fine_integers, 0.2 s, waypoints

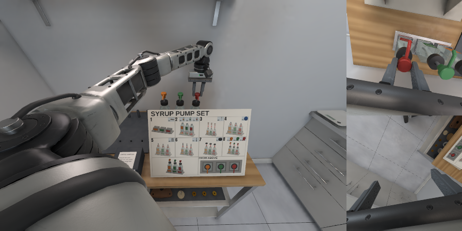R 371 -284 432, 0 0 -100, 0 100 0, 110. L 584 353 239, -2 -2 -100, -66 75 0, 29. Base. Head 44 40. Camera 101 60 542, 55 54 -64, 70 -71 0
37059,-28377,43227,19,31408,-3,11000,58397,35282,23911,10993,-29117,200,2871,0,0,0,7757,6904

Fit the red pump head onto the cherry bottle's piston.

37077,-28375,43218,19,31411,-3,11000,58398,35282,23810,10998,-29106,191,3872,0,4,1,7729,6901
